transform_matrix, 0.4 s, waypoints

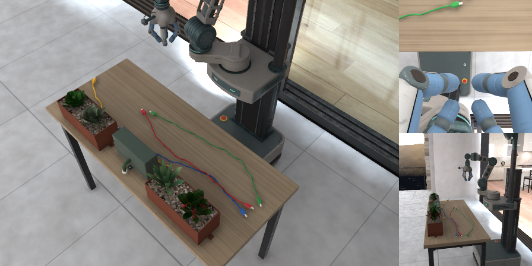R 335 -168 352, 0 0 -100, -70 -72 0, 29, tips 0 -24 157, 24 0 157, 0 24 157, -24 0 157. Camera 1175 915 1415, -43 -45 -78, -72 70 -1
matrix: 0.715 -0.699 0.001 0.335 -0.699 -0.715 0.000 -0.168 0.001 -0.001 -1.000 0.352; gripper: 0.029; thumb: 0.000 -0.024 0.157; index: 0.024 0.000 0.157; middle: 0.000 0.024 0.157; ring: -0.024 0.000 0.157

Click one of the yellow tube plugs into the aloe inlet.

matrix: 0.716 -0.698 0.001 0.335 -0.698 -0.716 0.000 -0.168 0.001 -0.001 -1.000 0.258; thumb: 0.000 -0.023 0.157
